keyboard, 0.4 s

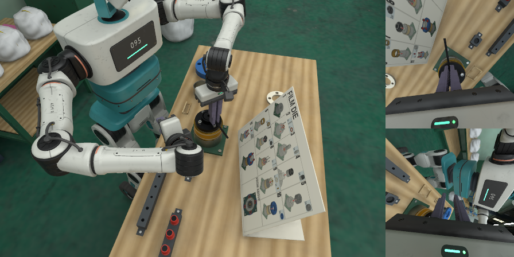R -112 591 474, -36 50 79, -21 -87 45, 26. L 61 665 555, 0 100 0, -90 0 -45, 5. Base. Camera 824, -2 79 61, 100 3 0

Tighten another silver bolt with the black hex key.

L> r4 e24 x5
